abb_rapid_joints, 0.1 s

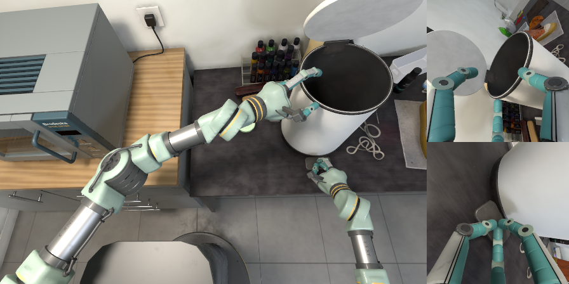R joints -14 56 8 95 -127 40 -139, 481 -539 31, 78 6 -63, 38 -84 39, 2, tips 0 -10 145, 8 4 147, -7 4 147. L joints 82 -23 -72 56 -146 33 -99, 573 -415 392, 46 -86 -20, -81 -32 -49, 80, tips 0 49 147, 42 -24 147, -41 -24 147. Torso joints 349. Camera 205 -222 911, 40 9 -91, 0 -100 -10
T_ROB_R: MoveAbsJ [-14.3,56.1,8.4,94.8,-127.1,39.8,-139.2], vmax, fine, tool0;
T_ROB_R: g_MoveTo 2.1;
T_ROB_R: Set_thumb [0.0,-10.3,145.1];
T_ROB_R: Set_index [7.8,4.1,147.3];
T_ROB_R: Set_middle [-7.1,4.0,146.8];
T_ROB_L: MoveAbsJ [82.3,-22.8,-71.7,55.9,-145.6,32.6,-99.5], vmax, fine, tool0;
T_ROB_L: g_MoveTo 80.4;
T_ROB_L: Set_thumb [0.0,48.6,146.7];
T_ROB_L: Set_index [41.6,-23.9,146.8];
T_ROB_L: Set_middle [-41.5,-24.1,147.1];
Set_torso [348.7];

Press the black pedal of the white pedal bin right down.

T_ROB_R: MoveAbsJ [-14.3,56.1,8.3,94.8,-127.2,39.9,-139.1], vmax, fine, tool0;
T_ROB_R: g_MoveTo 0.0;
T_ROB_R: Set_thumb [0.0,-5.2,146.4];
T_ROB_R: Set_index [6.5,4.0,146.2];
T_ROB_R: Set_middle [-6.5,3.4,146.3];
T_ROB_L: MoveAbsJ [82.3,-18.6,-71.7,64.3,-147.7,37.8,-97.0], vmax, fine, tool0;
T_ROB_L: g_MoveTo 81.2;
T_ROB_L: Set_thumb [0.0,47.9,146.4];
T_ROB_L: Set_index [42.4,-23.9,146.8];
T_ROB_L: Set_middle [-41.7,-24.4,147.1];
